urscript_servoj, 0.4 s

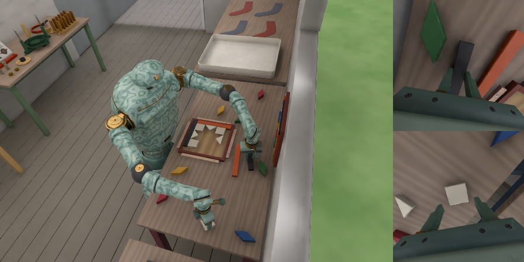R joints 99 27 -86 45 120 -108 -13, 678 -302 58, 0 -1 -100, 90 -43 1, 72. L joints 101 14 -99 52 123 -97 13, 658 141 23, 0 0 -100, -81 -59 0, 28. Torso joints 219. Base. Camera 1051 -672 1242, -46 49 -74, 79 61 -9
servoj([1.7346, 0.4770, -1.5078, 0.7855, 2.0924, -1.8775, -0.2232]) # right
rq_move(87) # right
servoj([1.7560, 0.2500, -1.7194, 0.9031, 2.1462, -1.6916, 0.2282]) # left
rq_move(191) # left
set_torso([0.219])
set_base([0.000, 0.000, 0.0000])

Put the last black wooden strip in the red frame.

servoj([1.7348, 0.4779, -1.5080, 0.7877, 2.0925, -1.8777, -0.2218]) # right
servoj([1.8127, 0.2875, -1.7104, 0.9912, 2.1923, -1.7519, 0.2925]) # left
rq_move(211) # left
set_base([0.000, 0.000, -0.0001])
